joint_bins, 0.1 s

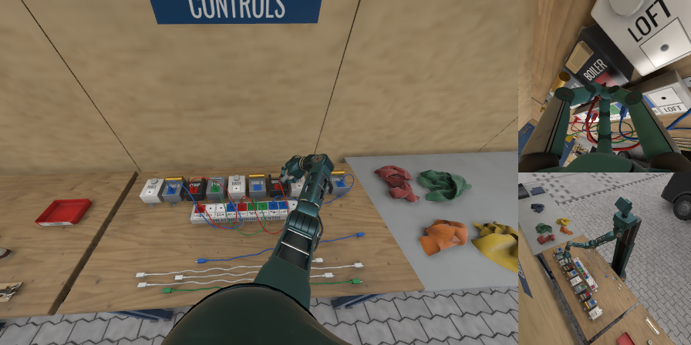R joints 35 50 53 50 -75 145, 633 -212 98, 16 41 -90, -97 -9 -22, 3, tips 0 -13 152, 0 0 150, -14 8 151. Torso joints 675. Base. Camera 110 -12 722, 69 -11 -72, -16 -99 0

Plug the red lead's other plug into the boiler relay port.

128 126 130 128 128 129 0 128 128 128 128 128 128 127 128 128 128 128 128 128
